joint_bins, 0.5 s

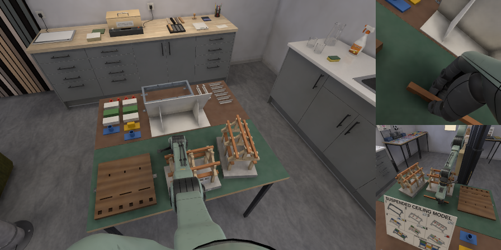R joints -50 36 36 1 -41 -3, 500 542 2, -5 -7 -100, 61 79 -9, 10, tips 20 39 149, 31 67 151, 8 69 150, -13 48 80. Torso joints 841. Base. Head 42 47. Camera 88 54 951, 50 46 -74, 68 -74 0

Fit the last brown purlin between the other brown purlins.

128 125 139 128 121 128 0 129 136 125 128 125 127 128 125 126 128 128 123 128 128 128 128 128 128
